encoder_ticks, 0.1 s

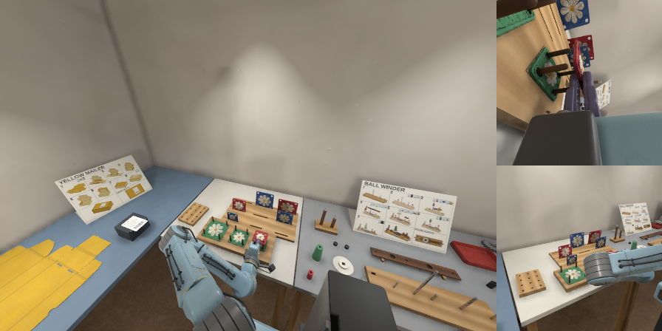R joints 28 100 -39 141 85 -114 17, 102 -408 79, 0 -100 0, 0 0 100, 6. Torso joints 584. Base. Camera -29 99 818, 30 -82 -50, -94 -34 0
2369,3181,1605,3657,3017,749,2247,6,584,0,0,2048

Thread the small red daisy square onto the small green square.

2369,3185,1608,3653,3019,751,2245,0,584,0,0,2048
